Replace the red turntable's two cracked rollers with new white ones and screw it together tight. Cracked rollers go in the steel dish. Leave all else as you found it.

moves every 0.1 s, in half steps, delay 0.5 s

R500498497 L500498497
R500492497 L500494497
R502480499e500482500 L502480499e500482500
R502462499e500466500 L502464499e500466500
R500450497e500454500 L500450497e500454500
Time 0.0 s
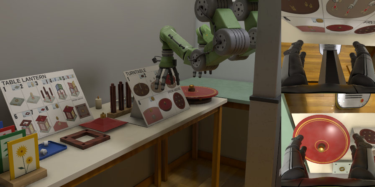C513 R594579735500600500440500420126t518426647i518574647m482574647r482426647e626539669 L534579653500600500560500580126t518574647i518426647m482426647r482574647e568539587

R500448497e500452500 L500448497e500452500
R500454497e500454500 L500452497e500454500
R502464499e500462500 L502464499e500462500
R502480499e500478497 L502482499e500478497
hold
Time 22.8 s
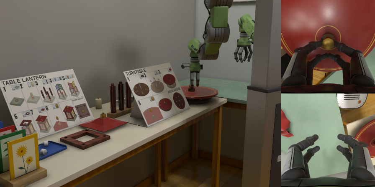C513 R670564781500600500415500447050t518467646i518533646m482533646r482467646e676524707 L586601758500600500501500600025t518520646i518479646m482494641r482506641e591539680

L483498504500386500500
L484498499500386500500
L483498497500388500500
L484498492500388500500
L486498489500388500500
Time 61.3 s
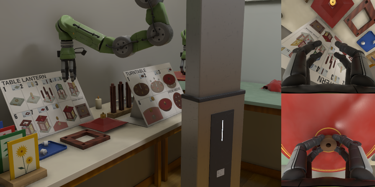C513 R578584782500600500441500420017t519485645i518518645m482520645r482482645e588527705 L410566629501600501502501400034t518525646i518475647m482475647r482525647e481527611

Ri508457472m507454467r508544470 L487550397499514502500
Ri508457472m507454467r508544470 L489546394499514502500
Ri508457472m507454467r508544470 L494544393499514502500
Ri508457472m507454467r508544470 L498540390498514503500
Ri508457472m507454467r508544470 L501538390497512501500
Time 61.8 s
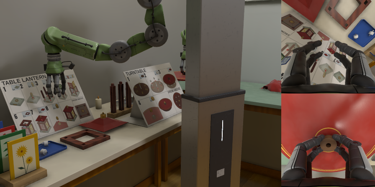C513 R578584782500600500441500420017t519485645i518518645m482520645r482482645e588527705 L402580603501600501490501401034t518525646i518475647m482475647r482525647e477532603

Ri508457472m507454467r508544470 L501536390497512501500
Ri508457472m507454467r508544470 L499534388499514502500
Ri508457472m507454467r508544470 L500536391499514502500
Ri508457472m507454467r508544470 L500538398499512502500
Ri508457472m507454467r508544470 L500540413499510502500
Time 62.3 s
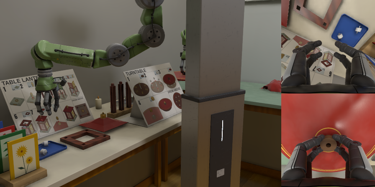C513 R578584782500600500441500420017t519485645i518518645m482520645r482482645e588527705 L400592575500600501477501403034t518525646i518475647m482475647r482525647e473533594

Ri508457472m507454467r508544470 L502544444
R501494498i508457472m507454467r508544470 L502546475496504502500
Ri508457472m507454467r508544470 L502530494
Ri508457472m507454467r508544470 L501508498499500502500
Ri508457472m507454467r508544470
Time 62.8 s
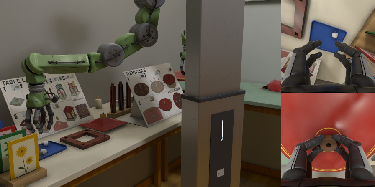C513 R577584782500600500441500420017t519485645i518518645m482520645r482482645e588527705 L400602548501600501466501406034t518525646i518475647m482475647r482525647e467531581

Ri508457472m507454467r508544470 L503500499
Ri508457472m507454467r508544470
Ri508457472m507454467r508544470
Ri508457472m507454467r508544470
Ri508457472m507454467r508544470
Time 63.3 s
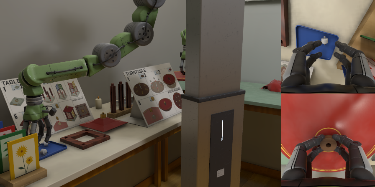C513 R577584782500600500441500420017t519485645i518518645m482520645r482482645e588527705 L400609542500600500464500407034t518525646i518475647m482475647r482525647e465531579

Ri508457472m507454467r508544470
Ri508457472m507454467r508544470
Ri508457472m507454467r508544470
Ri508457472m507454467r508544470
Ri508457472m507454467r508544470 L504500498
Ri508457472m507454467r508544470
Ri508457472m507454467r508544470 L503500499
Ri508457472m507454467r508544470
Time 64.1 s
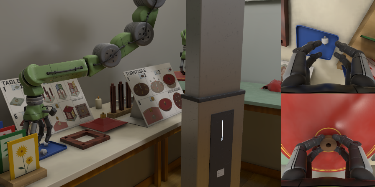C513 R577584782500600500441500420017t519485645i518518645m482520645r482482645e588527705 L400610543500600500464500407034t518525646i518475647m482475647r482525647e466532579

Ri508457472m507454467r508544470
Ri508457472m507454467r508544470
Ri508457472m507454467r508544470 L501506503
Ri508457472m507454467r508544470 L497520512
Ri508457472m507454467r508544470 L497530517500498500500
Ri508457472m507454467r508544470 L496536514
Ri508457472m507454467r508544470 L498536506
Ri508457472m507454467r508544470 L500532500
Ri508457472m507454467r508544470 L503524499
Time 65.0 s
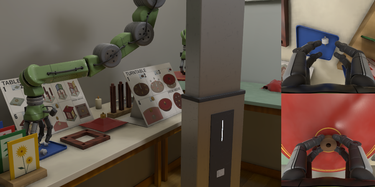C513 R577584782500600500441500420017t519485645i518518645m482520645r482482645e588527705 L400610543500600500464500407034t518525646i518475647m482475647r482525647e466532580

Ri508457472m507454467r508544470
Ri508457472m507454467r508544470
Ri508457472m507454467r508544470
Ri508457472m507454467r508544470
Ri508457472m507454467r508544470 Lt500495501i500507500m500506500r500494500
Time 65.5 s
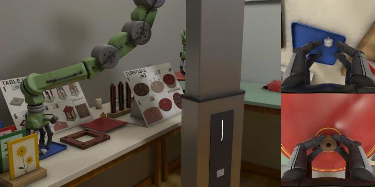C513 R577584782500600500441500420017t519485645i518518645m482520645r482482645e588527705 L399619546500600500464500407034t518525646i518475647m482475647r482525647e463533580

Ri508457473m507454467r508544470 Lt500490501i500512500m500512500r500488500
Ri508457473m507454467r508544470 Lt500488500i500512500m500512500r500488500
Ri508457473m507454467r508544470 Lt500496498i500506498m500506498r500494498
Ri508457473m507454467r508544470 Lt500494497i500512495m500508496r500492496
Ri508457473m507454467r508544470 Lt500490495i500518491m500512494r500488494
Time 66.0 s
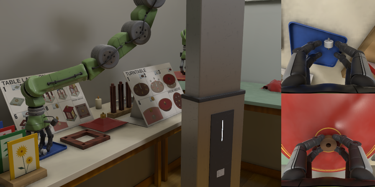C513 R577584782500600500441500420017t519485645i518518645m482520645r482482645e588527705 L399621546500600500464500407031t518524646i518476647m482476647r482524647e463533580

Ri508457473m507454467r508544470 Lt500488495
Ri508457473m507454467r508544470 Lt500486495i500517493m500508497r500492497
Ri508457473m507454467r508544470 Li500517494
Ri508457473m507454467r508544470
Ri508457473m507454467r508544470 Lt500488495
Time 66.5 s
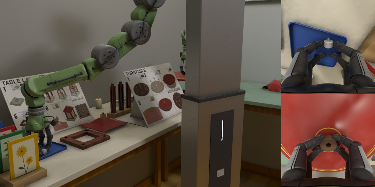C513 R577584782500600500441500420017t519485645i518518645m482520645r482482645e588527705 L399621546500600500464500407019t518518647i518483647m482490644r482510644e463533580

Ri508457473m507454467r508544470 L501486498
Ri508457473m507454467r508544470 L501460498
Ri508457473m507454467r508544470 L503436511
Ri508457473m507454467r508544470 L503422533500504500500
Ri508457473m507454467r508544470 L503426559501508498500
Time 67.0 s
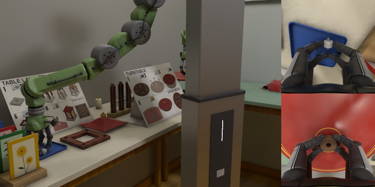C513 R577584782500600500441500420017t519485645i518518645m482520645r482482645e588527705 L399621546500600500464500407018t518517646i518483647m482494643r482506643e463533580

Ri508457473m507454467r508544470 L504438583501510498500
Ri508457473m507454467r508544470 L504448599501512498500
Ri508457473m507454467r508544470 L503452604501512498500
Ri508457473m507454467r508544470 L503452604501512498500
Ri508457473m507454467r508544470 L504452602503512499500
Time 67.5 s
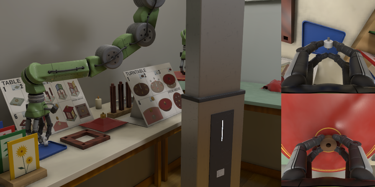C513 R577584782500600500441500420017t519485645i518518645m482520645r482482645e588527705 L399605553499600500462499408018t518517646i518483647m482494643r482506643e469534585

Ri508457473m507454467r508544470 L507452601503512499500
Ri508457473m507454467r508544470 L510450601501514498500
Ri508457473m507454467r508544470 L513448600501514498500
Ri508457473m507454467r508544470 L515446599503512499500
Ri508457473m507454467r508544470 L518444599504512498500
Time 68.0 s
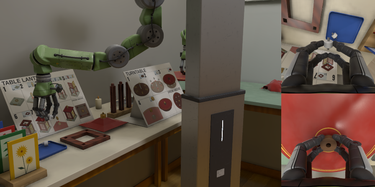C513 R577584782500600500441500420017t519485645i518518645m482520645r482482645e588527705 L400593577499600499453499412018t518517646i518483647m482494643r482506643e474535595

Ri508457473m507454467r508544470 L522444597502512497500
Ri508457473m507454467r508544470 L528446595501512498500
Ri508457473m507454467r508544470 L534450597501514498500
Ri508457473m507454467r508544470 L540454598501514498500
Ri508457473m507454467r508544470e499500502 L544458596501512498500e516470527
